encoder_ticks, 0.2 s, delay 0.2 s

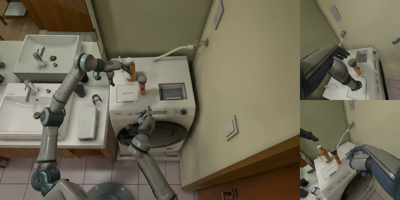R joints 111 38 101 104 -84 -75 127, 565 48 252, 19 72 -67, 97 -25 0, 0, tips 32 78 94, 29 111 116, 5 29 74, -8 26 68, -19 28 64. L joints 108 42 119 58 61 102 156, 652 242 300, 7 -30 -95, -95 27 -16, 93, tips 15 7 122, 21 -101 120, 4 -102 123, -13 -103 119, -28 -100 99. Torso joints 790. Camera 285 -224 1189, 36 28 -89, 63 -78 2
3313,2483,3194,3231,1092,1192,3489,0,32,78,94,29,111,116,5,29,74,-8,26,68,-19,28,64,3277,2524,3396,2702,2738,3203,3824,93,15,7,122,21,-101,120,4,-102,123,-13,-103,119,-28,-100,99,790

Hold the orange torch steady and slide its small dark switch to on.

3177,2411,3150,3180,787,1382,3647,0,32,78,94,29,111,115,5,28,74,-9,26,68,-19,29,65,3174,2471,3463,2576,2796,3040,3834,93,15,7,122,21,-101,120,4,-102,122,-13,-103,119,-28,-100,99,791
